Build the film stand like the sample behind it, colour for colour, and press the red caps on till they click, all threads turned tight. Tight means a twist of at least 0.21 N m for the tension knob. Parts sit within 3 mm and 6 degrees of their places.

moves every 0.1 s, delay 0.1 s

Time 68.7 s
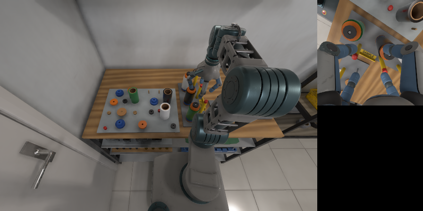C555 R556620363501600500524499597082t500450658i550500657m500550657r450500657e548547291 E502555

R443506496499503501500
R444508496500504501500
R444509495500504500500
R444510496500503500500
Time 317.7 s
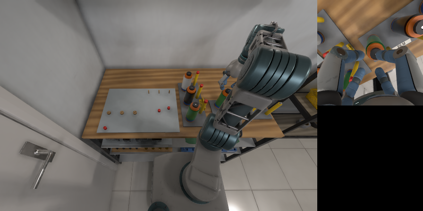C555 R592621368501600500526500403041t500470657i530500657m500530658r470500657e560546304 E502555

R448497496499479501500
R447498496499479500500
R446499497500479500500
R447499497500479501500
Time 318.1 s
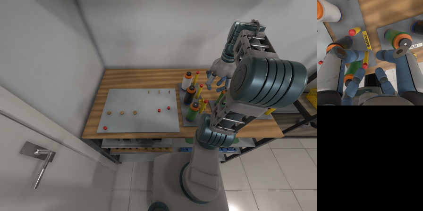C555 R571619367501600500553500415042t500470657i530500657m500530658r470500657e554546297 E502555

R448499496500479501500
R448500497500479501500
R448506497500479500500e495501499
R451514497499480500500
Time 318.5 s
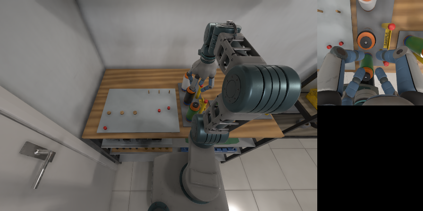C555 R549619365500600501576500435042t500470657i530500657m500530658r470500657e549546293 E502555

R458526497499483501500
R465536497500486501500
R470543498500488501500
R474545498500489501500
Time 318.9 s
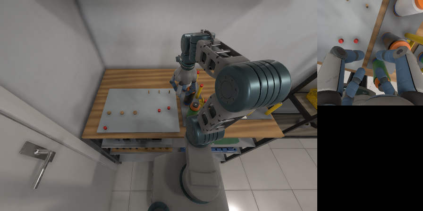C555 R530629364501600500590499457042t500470657i530500657m500530658r470500657e546546296 E502555

R476542499501490501500
R479538499501492501500
R484530499501494500500
R489521499500495500500
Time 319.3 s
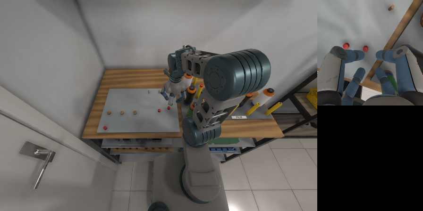C555 R521645363500600500595500470042t500470657i530500657m500530658r470500657e541546304 E502555

R494511499
hold
hold
hold
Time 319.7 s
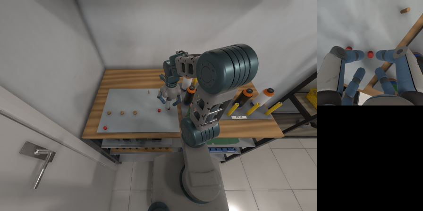C555 R516653362500600499597499475042t500470657i530500657m500530658r470500657e538546308 E502555

hold
R501511500t500504500i496500500m500494499r504500500
R501522500
R500524501t500504501m500495500
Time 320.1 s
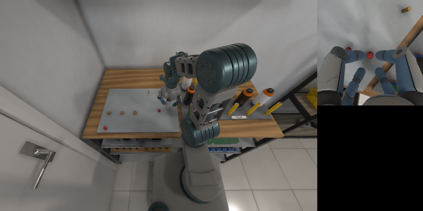C555 R517656362500600499597500475038t500472657i529500657m500528657r472500657e538546309 E502555

R500520501t500505500i496500500m500496500r504500500
R500514500t500505500m500496500r504500500
R500509499t500506499i496500500m500495500r504500500
R500504500t500505500i496500500m500496500r504500500
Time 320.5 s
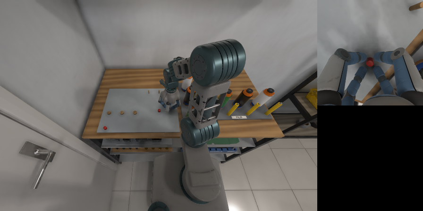C555 R517663363500600499597500475026t500477657i525500657m500523657r476500657e535547315 E502555

Rt500505500m500496500r504500500
R501500500t500504500i496500500m500496500r504500500
R500501500t500505500i496500500m500496500r504500500
R500501500t500505500m500496500r504500500
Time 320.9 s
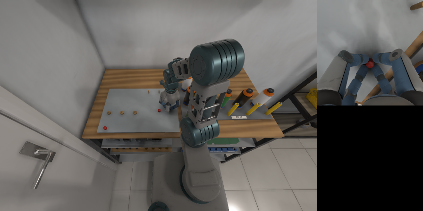C555 R517664363500600500597500475017t500483657i521500657m500519657r480500657e535547316 E502555

Rt500499500i496500500m500501500r504500500
Rt500499500i496500501r500500501
Rr499500500
Rt500502499i500500499m500498499r502500499
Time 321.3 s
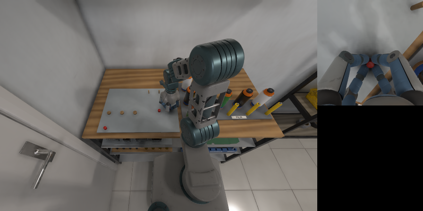C555 R517664363500600500597500475017t500483658i517500658m500519658r482500658e535547316 E502555

R501496500t500510495i489500493m500486493r514500493
R501490500t500516492i479500487m500476487r524500487
R504479500t500514493i481500489m500478488r522500488
R508468499m500479489
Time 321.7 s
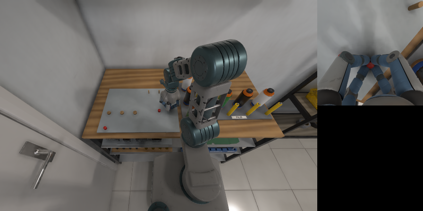C555 R517661363500600500597500475012t500486657i515500656m500517657r484500657e535547314 E502555

R515460499t500513493i481500489m500478488r522500488
R522456498500500500500t500515491i478500487m500475485r524500485e522498470
R527454498t500517490i476500485m500473483r527500483
R530454498i475500484m500471482r528500482
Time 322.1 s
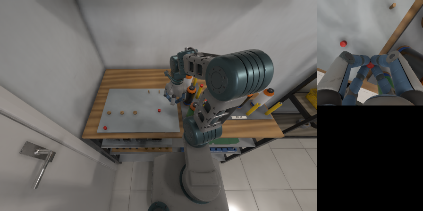C555 R524644362500600500597500475012t500486656i515500656m500517657r484500657e543546302 E502555

R533456498
R536458498499501500500
R541465497
R547476497
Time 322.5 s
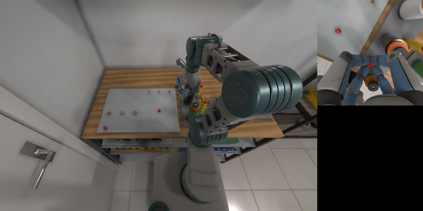C555 R536628361500600501597501474011t500486656i515500656m500517657r484500657e549547292 E502555

R552487497499501499500
R555495496
R555500496e516499499
R555503496
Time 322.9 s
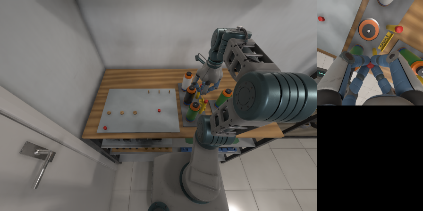C555 R560621360500600500596500473011t500486656i515500656m500517657r484500657e554547289 E502555

R555503496500501500500
R554503496
R554503496
R555503497500501499500
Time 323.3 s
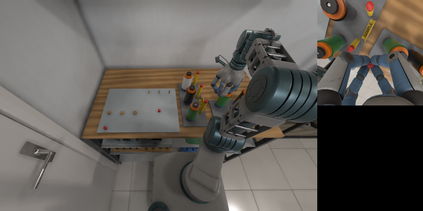C555 R583622358499600500596501472011t500486656i515500656m500517657r484500657e561546290 E502555

R555503496
R554503496
R554503496501501499500
R554503496
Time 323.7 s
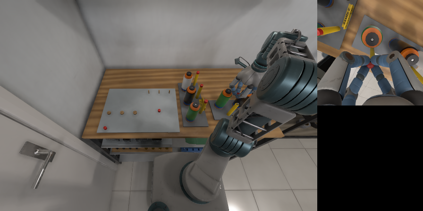C555 R607624357499600500596500471011t500486656i515500656m500517657r484500657e570546296 E502555

R555504496
R555504497500501500500i476501485m501471481r529501481
R554504497e535508511
R554504496500501499500
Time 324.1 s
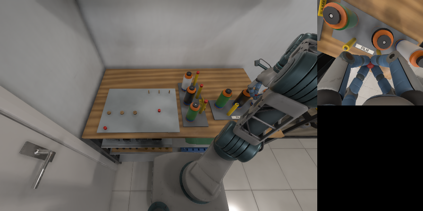C555 R630625356499600500595501470011t500486656i515500656m500517657r485500657e582547301 E502555

R554504496
R554504497
R552506497
R548508496501501499500
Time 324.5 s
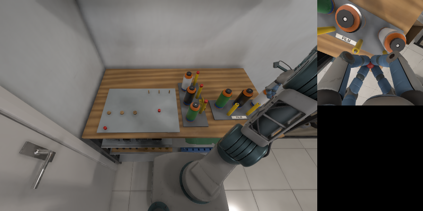C555 R650627355499600500595500470011t500486656i515500656m500517657r485500657e597553307 E502555

R539509497
R529509498500501499500
R517507499
R507503500i476501486m501470481r529501481
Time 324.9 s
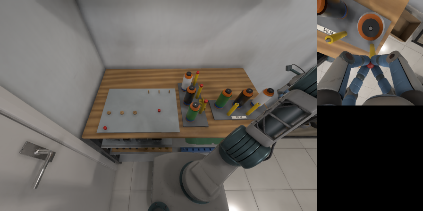C555 R668631353500600500595500469011t500486656i515500656m500517657r485500657e610560310 E502555

hold
hold
hold
R499502501
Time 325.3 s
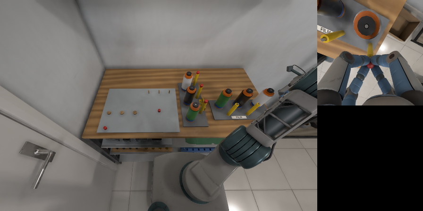C555 R669631353500600500595500468011t500486656i515500656m500517657r485500657e611561311 E502555

R499506501i476501485m501470480r529501481
R499511501
R500513500
R500509500
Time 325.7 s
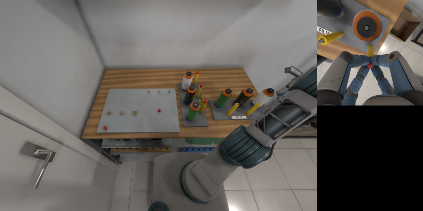C555 R669634354500600500595500468011t500486656i515500656m500517657r485500657e611562311 E502555

hold
Ri476501485m501470480r529501480
Ri476501485m501470480r529501480
Ri476501485m501470480r529501480
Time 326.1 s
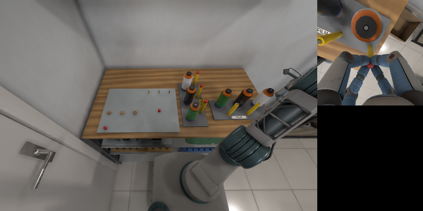C555 R669636354500600500595500468011t500486656i515500656m500516657r485500657e611562311 E502555

R500503500i476501485m501470480r529501481
R500507500i476501485m501470480r529501481
R500511500i476501485m501470480r529501481
R500514500i476501485m502470480r529501481
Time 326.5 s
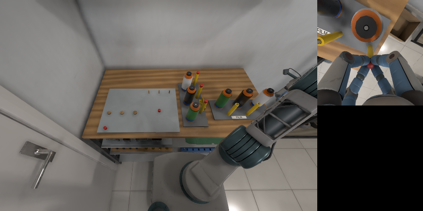C555 R669636354501600500595499468011t500486656i515500656m500516657r485500657e611562311 E502555

R500515501t500517490i474500483m500472482r528500482
R500515501
R500511501
R500505500
R500502500
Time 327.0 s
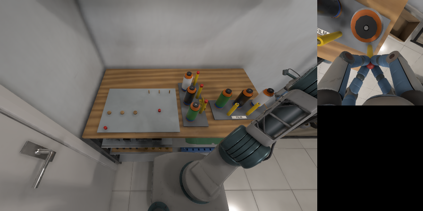C555 R669636354501600500595499468011t500487656i514500656m500517657r485500657e612562312 E502555

R500499500
R500498500
hold
hold
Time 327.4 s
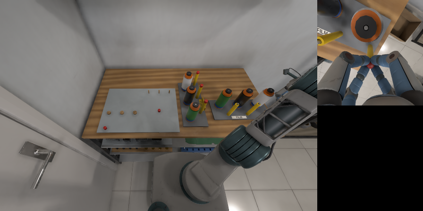C555 R669636353500600500595500468011t500487656i514500656m500517657r485500657e611562311 E502555

R500498500500501500500t500509495i487500492m500485492r515500492
R500498500500502500500t500500499i500500499m500501500r500500499
Rt500498500i502500500m500502500r498500500
R499496500t500496500i504500500m500504500r496500500
R498489500501499500500t500489500i510500500m500510500r490500500
